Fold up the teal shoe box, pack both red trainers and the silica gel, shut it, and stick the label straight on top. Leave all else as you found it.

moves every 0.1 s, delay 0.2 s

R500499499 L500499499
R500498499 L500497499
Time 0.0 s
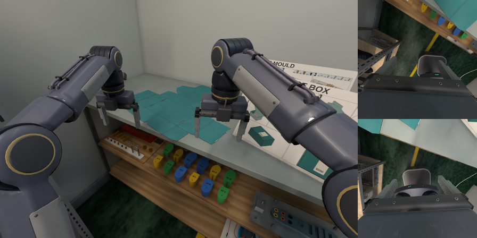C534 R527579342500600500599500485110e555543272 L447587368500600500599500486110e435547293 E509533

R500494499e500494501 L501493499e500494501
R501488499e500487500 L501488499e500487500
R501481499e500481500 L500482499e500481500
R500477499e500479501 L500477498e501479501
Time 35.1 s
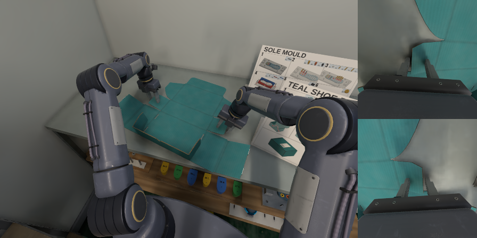C551 R550656361482598510586521453041e566555289 L465656407518598490586479453040e442573339 E523550

hold
hold
R502500499
hold
hold
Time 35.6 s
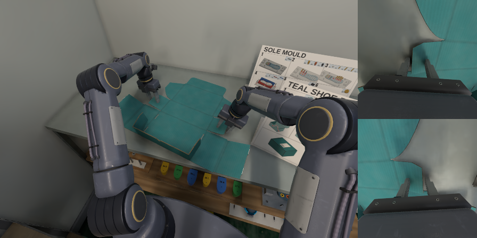C551 R550656361482598510586521453041e566556289 L465656407518598490586479453040e442573339 E523550

hold
R495499501 L505498497
R492499503 L509498495
R492497503 L508496495
R496493502 L506493496
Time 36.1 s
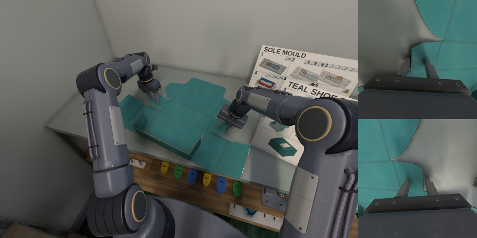C551 R549656362482598510586520453042e565556290 L466655407518598491586480453042e443572339 E523550

R493486502 L508487495
R490479504 L511481494
R486475506 L515478491
R482475508501500502500 L518478490499501498500
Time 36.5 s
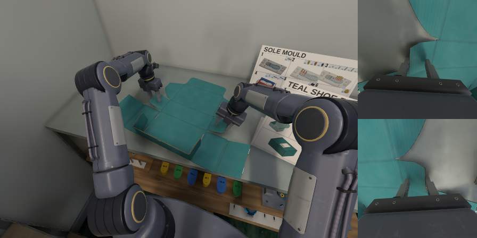C551 R547651363483598510586520453042e564555289 L468651406517598491586480453042e444569337 E523550

R479479510502500503500 L522481488498501497500
R478484511502500504500 L523483486498500496500
R476490513503500505500 L525487485498500495500
R474495513503500506500 L526492484497500495500
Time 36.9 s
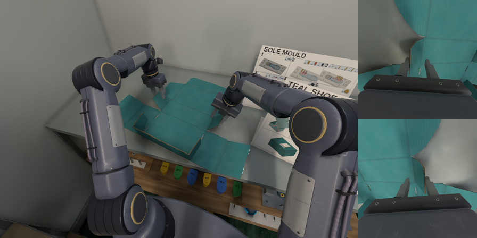C551 R538642368479597512585524453041e561554289 L477642401521597489585476454040e445565334 E523550

R474500513503500506500 L526498485497500495500
R477503512503500505500 L524502486497500495500
R478506511503500505500 L523506486497500495500
R480510510503500504500 L521510487497500495500
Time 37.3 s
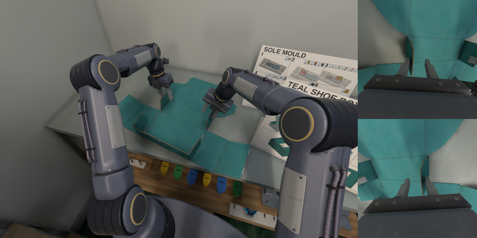C551 R527642374472595515583532454041e559557292 L487642396528595485583468455040e446563333 E523550

R484513508 L518513489
R486515507501500501500 L514515491
R490516505 L511515493
R493515503 L507514495
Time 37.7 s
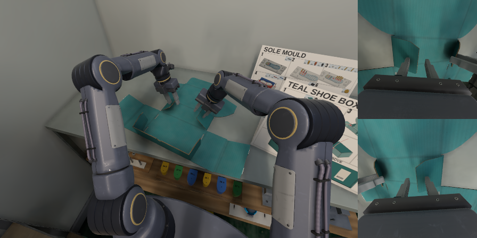C551 R520648378469594517582535455041e556562296 L494648392531593483582464455040e447564334 E523550

R497511501 L504511497
R498507500 L503508497
R499504499 L501504498
R500501499
